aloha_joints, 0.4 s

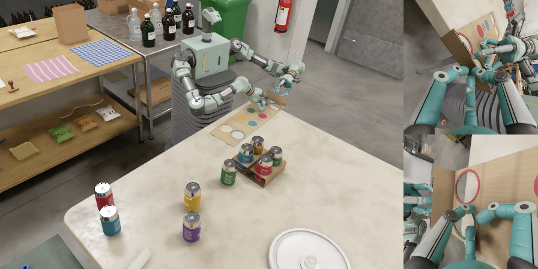R joints 71 20 -67 109 -137 74 -3, 508 111 934, 30 70 -65, -24 -60 -76, 11, tips 0 1 146, 16 10 108, -17 9 109. L joints 40 50 -17 103 -101 95 -71, 493 213 961, 19 -86 -48, 10 -47 88, 8, tips 0 10 145, 11 -7 147, -11 -6 147. Torso joints 273. Base. Camera 1589 -1230 2012, -61 48 -63, 59 81 5
[0.705, 0.871, -0.288, 1.806, -1.757, 1.661, -1.232, 0.06, 0.000, 0.010, 0.145, 0.011, -0.007, 0.147, -0.011, -0.006, 0.147, 1.246, 0.346, -1.175, 1.911, -2.396, 1.290, -0.059, 0.07, 0.000, 0.001, 0.146, 0.016, 0.010, 0.108, -0.017, 0.009, 0.109, 0.273, 0.000, 0.000, 0.000]

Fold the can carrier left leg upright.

[0.898, 0.816, -0.499, 1.847, -1.943, 1.729, -1.077, 0.10, 0.000, 0.020, 0.149, 0.012, -0.007, 0.147, -0.011, -0.006, 0.147, 1.240, 0.342, -1.195, 1.898, -2.394, 1.302, -0.065, 0.17, 0.000, 0.022, 0.131, 0.017, 0.010, 0.109, -0.017, 0.009, 0.109, 0.273, 0.000, 0.000, 0.000]
